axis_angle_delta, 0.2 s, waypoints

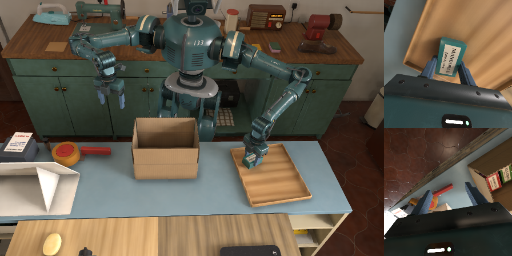R 450 -216 241, 0 0 -100, 1 100 0, 80. L 379 410 36, 0 1 -100, 65 76 1, 49. Base. Camera 1307 334 1056, -70 -16 -69, -28 96 6

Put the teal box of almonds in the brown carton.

right position: 0.0 0.0 0.1; rotation: 0.16 -0.01 -0.99 0.3
left position: 0.0 0.0 4.0; gripper: 3.5
base: 0.0 0.0 0.0
